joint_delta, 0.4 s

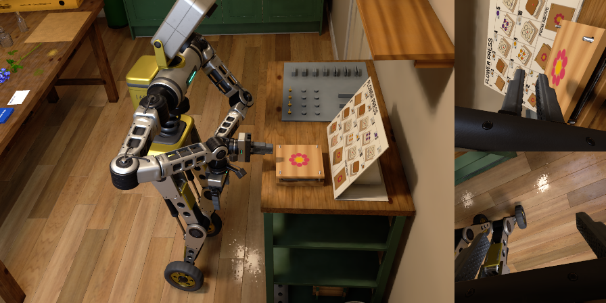R joints 90 89 -98 131 -95 84 -137, 300 -340 124, 0 0 -100, 0 -100 0, 110. L joints 44 -7 -97 90 -42 -109 1, 421 -89 129, 99 16 -6, -6 -1 -100, 16. Torso joints 463. Base. Camera 667 -1326 1253, -24 71 -67, 96 25 -8

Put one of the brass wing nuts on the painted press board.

R500500500499500499499500 L500499499498500501501500 B515499459
